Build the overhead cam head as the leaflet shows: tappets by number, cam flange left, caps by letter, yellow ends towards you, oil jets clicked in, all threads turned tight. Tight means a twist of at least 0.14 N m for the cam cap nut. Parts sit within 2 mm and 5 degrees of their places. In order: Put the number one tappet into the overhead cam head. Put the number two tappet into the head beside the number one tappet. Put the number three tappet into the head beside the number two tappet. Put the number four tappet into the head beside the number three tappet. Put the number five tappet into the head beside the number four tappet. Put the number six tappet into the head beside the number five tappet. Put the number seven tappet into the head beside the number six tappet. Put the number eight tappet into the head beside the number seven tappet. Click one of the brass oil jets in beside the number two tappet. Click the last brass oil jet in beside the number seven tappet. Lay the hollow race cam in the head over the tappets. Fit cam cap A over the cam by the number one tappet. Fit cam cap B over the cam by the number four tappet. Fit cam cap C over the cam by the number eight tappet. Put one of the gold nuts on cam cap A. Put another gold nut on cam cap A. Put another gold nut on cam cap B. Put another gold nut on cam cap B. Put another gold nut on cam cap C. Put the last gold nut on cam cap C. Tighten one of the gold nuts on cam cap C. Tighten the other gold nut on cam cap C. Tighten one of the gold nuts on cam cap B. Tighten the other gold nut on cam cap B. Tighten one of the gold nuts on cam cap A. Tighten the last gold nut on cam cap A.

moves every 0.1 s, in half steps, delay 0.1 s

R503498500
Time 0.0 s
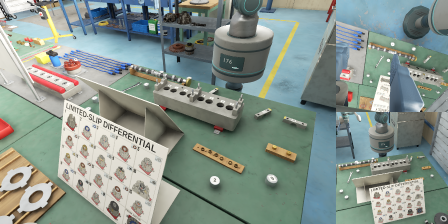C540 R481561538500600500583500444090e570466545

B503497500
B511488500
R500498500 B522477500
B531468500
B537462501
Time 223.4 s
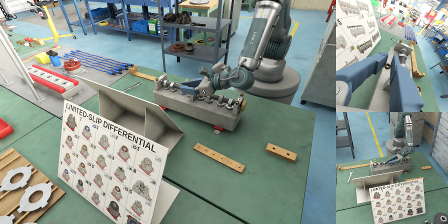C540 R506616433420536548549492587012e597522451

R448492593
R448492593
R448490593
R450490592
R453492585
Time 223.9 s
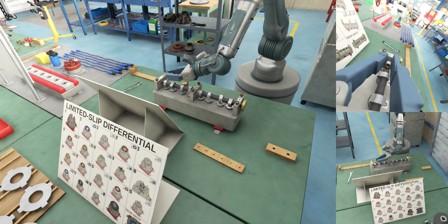C540 R491614458420536548549491587012e592518464

R466502563
R481510538
R493508515
hold
hold
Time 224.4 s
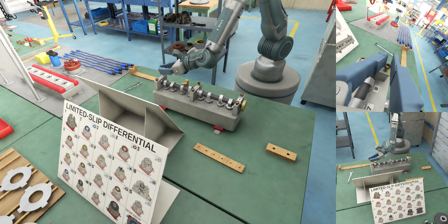C540 R483616473420536548549492587012e587518471

hold
R501498502
hold
hold
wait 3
R503500498
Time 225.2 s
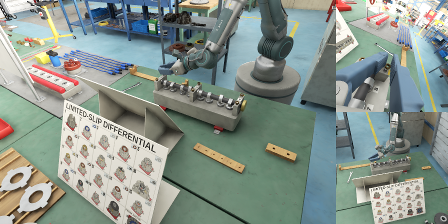C540 R483616473420536549549492587012e587518471

R507504495
R505506497
R504506499
R504506502
R503506500
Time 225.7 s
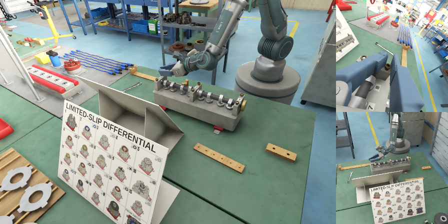C540 R484617472420536549549491587012e586519470

hold
hold
R503500500499500498505
hold
hold
hold
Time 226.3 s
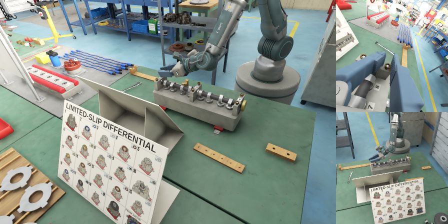C540 R484618473421536548549491587017e585519470

R503488500
R503472500
R504468502491500487500
R506482505477502465500
R505490504468502452504
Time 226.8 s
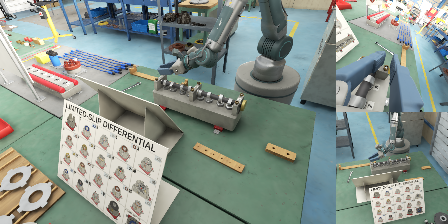C540 R484615473422541548549492587017e589517472

R504496499465502451500
R503498498466502453500
R504500499468502452500
R506500501468502452500
R507504503465504447500
